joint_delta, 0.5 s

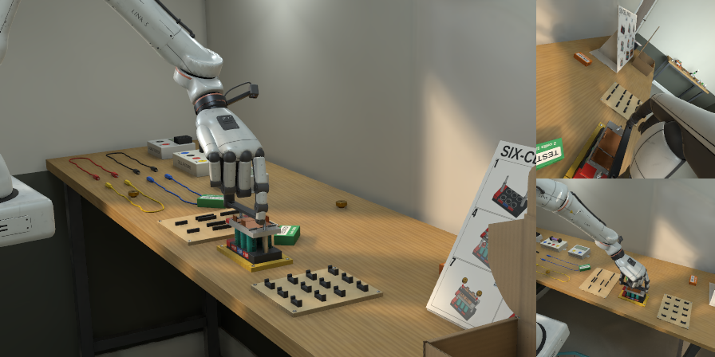R joints 20 18 120 -69 53 102, 498 -289 105, 0 -1 -100, -8 -100 1, 80, tips 22 -3 177, 21 134 178, 9 64 89, -15 61 79, -31 59 73. Torso joints 510. Camera -331 -1728 567, 51 83 -24, 85 -53 -3

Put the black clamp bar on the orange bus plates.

R498522468514519468485t500511501i500490501m500500500r500500500l501500501
